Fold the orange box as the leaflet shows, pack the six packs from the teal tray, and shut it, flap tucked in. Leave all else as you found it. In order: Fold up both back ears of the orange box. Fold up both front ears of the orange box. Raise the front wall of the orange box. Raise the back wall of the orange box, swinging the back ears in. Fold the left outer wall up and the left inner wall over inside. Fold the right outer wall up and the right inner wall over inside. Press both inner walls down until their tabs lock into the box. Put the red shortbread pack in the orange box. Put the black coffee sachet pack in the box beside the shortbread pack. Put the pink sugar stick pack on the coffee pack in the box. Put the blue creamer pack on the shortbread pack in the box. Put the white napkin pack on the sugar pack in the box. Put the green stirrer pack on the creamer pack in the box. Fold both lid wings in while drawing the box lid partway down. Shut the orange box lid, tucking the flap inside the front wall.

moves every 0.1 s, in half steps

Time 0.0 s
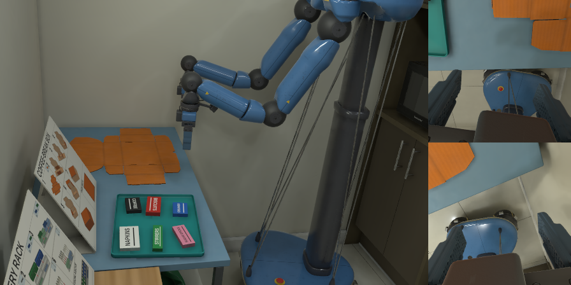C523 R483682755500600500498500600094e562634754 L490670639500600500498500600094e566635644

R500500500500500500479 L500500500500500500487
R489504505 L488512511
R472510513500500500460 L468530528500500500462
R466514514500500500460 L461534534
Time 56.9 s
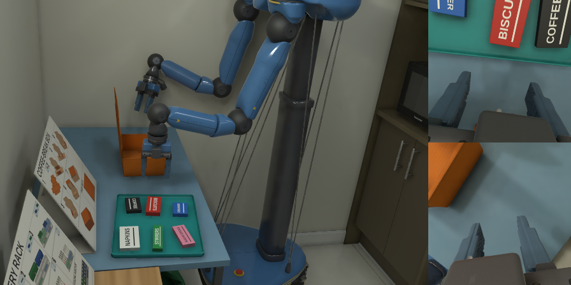C523 R434679735481590460415505552044e521649761 L465690608500600498400500493072e536646643

hold
L502500498
hold
hold
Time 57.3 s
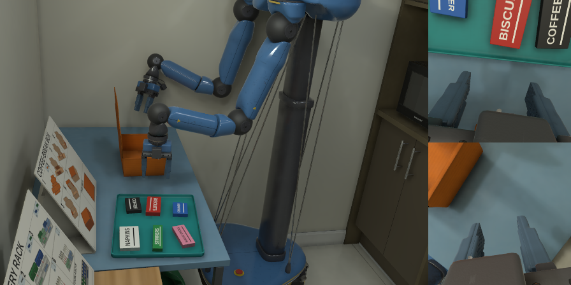C523 R434679735481590460415505552044e521649761 L466690608501600498400500493072e536646643

hold
B501504501
B503515503
B504526505
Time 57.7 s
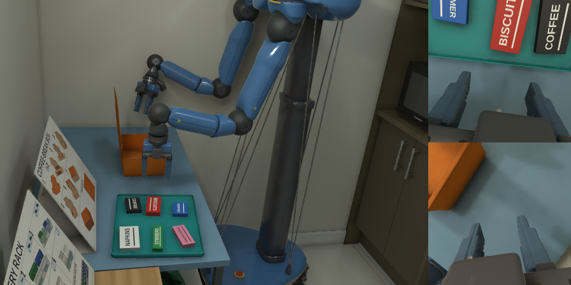C523 R433679731481589460415505552044e521649758 L466690604501600497400500493072e536646640

B505529505
B504521504
hold
hold
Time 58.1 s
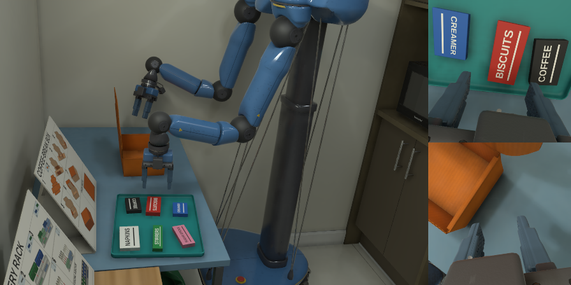C523 R434678719481590461414504551044e521649748 L468692592500600499400500492072e538646631

hold
hold
hold
hold
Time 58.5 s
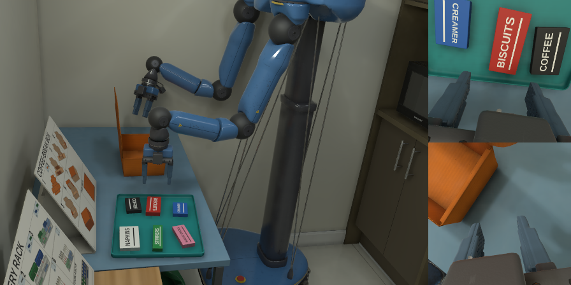C523 R434679722481590460414505551044e521649749 L468690596501600498400500492072e538646632

hold
hold
hold
hold
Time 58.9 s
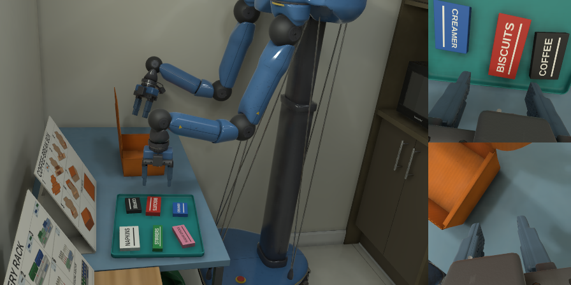C523 R434679721481590460414505551044e521649749 L468691594501600498400500492072e538646631

L498528492502500500493
L498560478502502500491
L500562478502502500500
L500552486
